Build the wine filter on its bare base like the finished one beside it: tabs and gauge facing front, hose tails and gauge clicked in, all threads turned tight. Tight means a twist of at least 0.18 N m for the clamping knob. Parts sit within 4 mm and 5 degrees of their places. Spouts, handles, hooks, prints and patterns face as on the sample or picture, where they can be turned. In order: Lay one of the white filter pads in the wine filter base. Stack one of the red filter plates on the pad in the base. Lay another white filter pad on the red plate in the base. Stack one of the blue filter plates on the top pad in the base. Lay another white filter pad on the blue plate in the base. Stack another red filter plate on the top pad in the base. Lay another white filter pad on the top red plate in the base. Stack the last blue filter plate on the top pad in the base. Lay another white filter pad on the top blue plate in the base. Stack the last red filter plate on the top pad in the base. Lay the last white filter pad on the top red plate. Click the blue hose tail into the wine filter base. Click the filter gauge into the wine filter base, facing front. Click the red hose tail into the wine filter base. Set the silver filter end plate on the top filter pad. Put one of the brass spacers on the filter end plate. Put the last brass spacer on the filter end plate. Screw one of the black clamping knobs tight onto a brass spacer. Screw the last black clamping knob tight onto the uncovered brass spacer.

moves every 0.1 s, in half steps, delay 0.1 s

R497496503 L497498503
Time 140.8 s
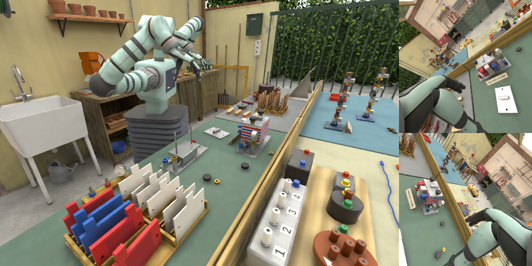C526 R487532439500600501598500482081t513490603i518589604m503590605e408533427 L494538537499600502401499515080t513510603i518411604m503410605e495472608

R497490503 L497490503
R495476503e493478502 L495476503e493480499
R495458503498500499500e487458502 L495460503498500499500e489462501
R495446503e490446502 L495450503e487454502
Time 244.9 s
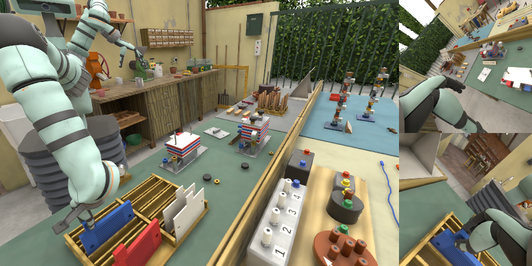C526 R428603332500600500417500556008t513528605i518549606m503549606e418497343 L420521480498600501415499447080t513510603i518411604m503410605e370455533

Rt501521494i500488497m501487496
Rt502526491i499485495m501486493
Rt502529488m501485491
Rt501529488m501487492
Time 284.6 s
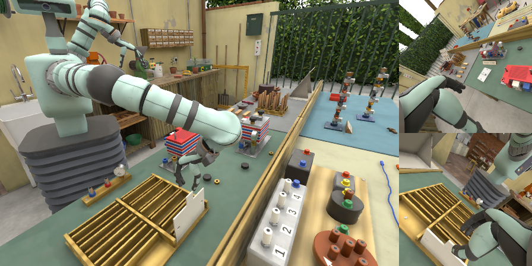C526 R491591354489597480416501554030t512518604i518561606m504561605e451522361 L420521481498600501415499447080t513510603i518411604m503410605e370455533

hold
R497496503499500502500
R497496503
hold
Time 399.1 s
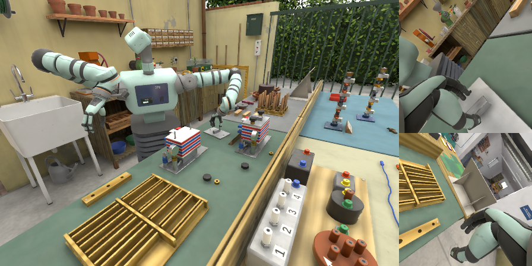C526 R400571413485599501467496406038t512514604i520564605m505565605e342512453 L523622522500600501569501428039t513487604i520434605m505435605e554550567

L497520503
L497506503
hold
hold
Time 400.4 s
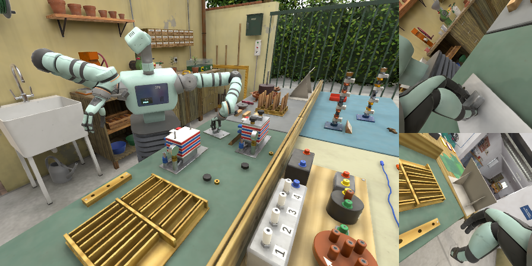C526 R400571413485599501467496406038t512514604i520564605m505565605e342512453 L522627522500600500569500428012t514473606i518448606m504449607e554554567

Lt500470488
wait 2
L499482502500502500500
L497462500498504499500
L488436495494514500500
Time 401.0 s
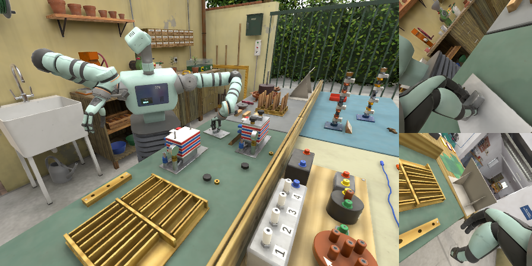C526 R400571413485599501467496406038t512514604i520564605m505565605e342512453 L523626522500600500569500427011t514472606i518448607m505448608e554553567

L476416488490526502500
L465416476486532504500
L457426467482532503500
L454434458480532502500e506510458
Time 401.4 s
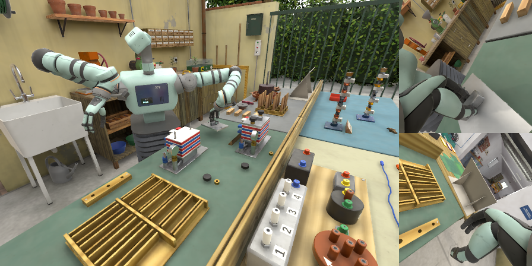C526 R400571413485599501467496406038t512514604i520564605m505565605e342512453 L518610519498600493556495417011t514472606i518447607m505448608e554547566

L450438450482532500500
L447444445484532500500
L445446438487532497500
L445448432490534494500
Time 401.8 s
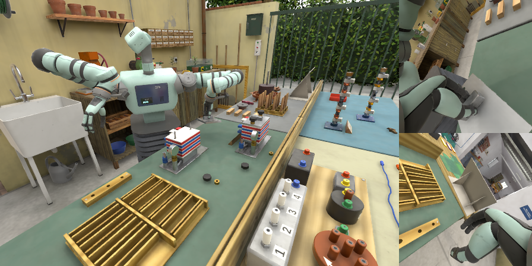C526 R400571413485599501467496406038t512514604i520564605m505565605e342511453 L507597507495598480533483407011t514472606i518447607m505448608e555551553

L446450428492536494500
L447454426498534493500
L448458428501534493500
L454462427504534493500
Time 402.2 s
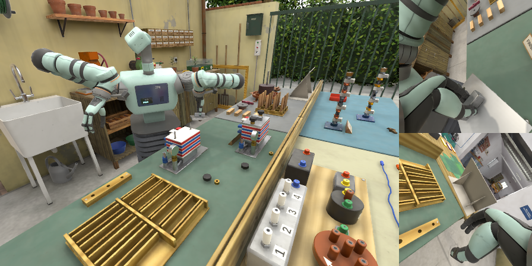C526 R400571413485599501467496406038t512514604i520564605m505565605e342511453 L496587491494597478507478403011t514472606i518447607m505448608e550551525

L457466427506534490500
L460470430508534491500e428426421
L461474431511534493500e425420437
L466480435511534493500e417426443
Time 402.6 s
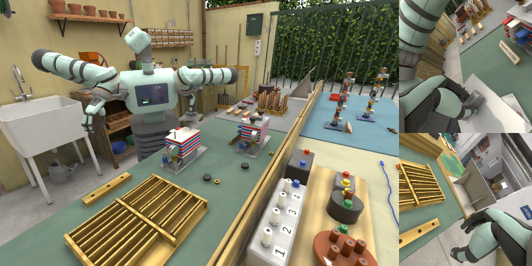C526 R400571413485599501467496406038t512514604i520564605m505565605e342511453 L485579473496599486476486404011t514472606i518447607m505448608e531533501

L470486436512534492500e412434449
Re501506496 L475498440512532495500e414454453
L477508447511530496500e420468464
L487518466507524498500e444484476
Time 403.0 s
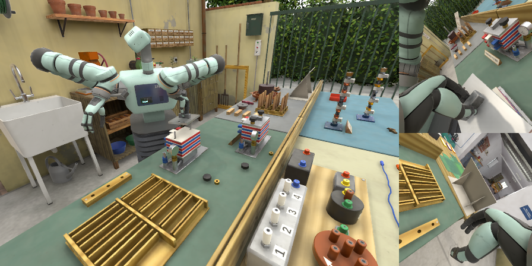C526 R400571413485599501467496406038t512514604i520564605m505565605e342512453 L478579459500600498452498412011t514472606i518447607m505448608e512522491

L496516483503516500500e471494488
L501512496e490504494
L502502501499502502500
L502498504
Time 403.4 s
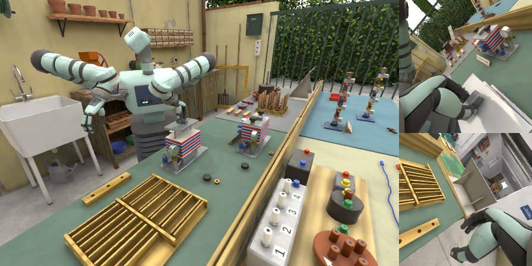C526 R400571413486599501467496406038t512514604i520564605m505565605e342512453 L477582455500600501444501417011t514472606i518447607m505448608e508521489

hold
hold
hold
hold
L503498503
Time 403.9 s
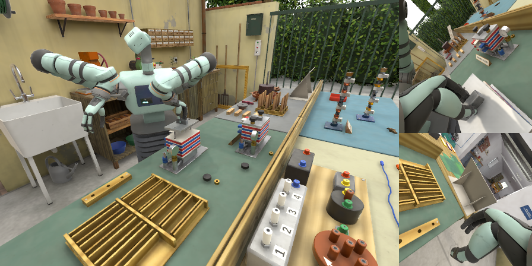C526 R400571413486599501467496406038t512514604i520564605m505565605e342512453 L477582455500600500444500417011t514472606i518447607m505448608e508521489

hold
L502496504
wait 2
L500498503500502500500
hold
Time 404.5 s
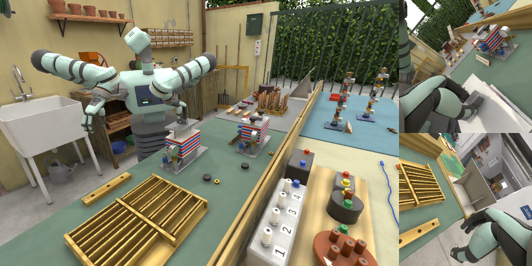C526 R400571413486599501467496406038t512514604i520564605m505565605e342512453 L477582455500600500444500417011t514472606i518447607m505448608e508522489

L500498503500502500500
L502498504502504501500
L503500503502504501500
L502500501502504501500
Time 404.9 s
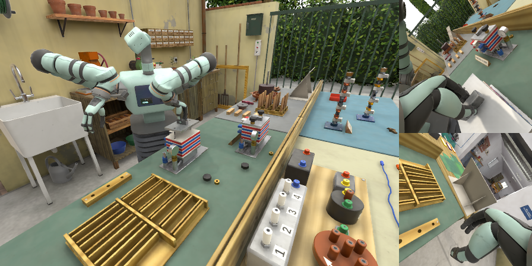C526 R400571413486599501467496406038t512514604i520564605m505565605e342512453 L477583455499600501442501419011t514472606i518447607m505448608e508522489

L500500503502504501500
hold
L502498504500502500500
L503498503500502500500
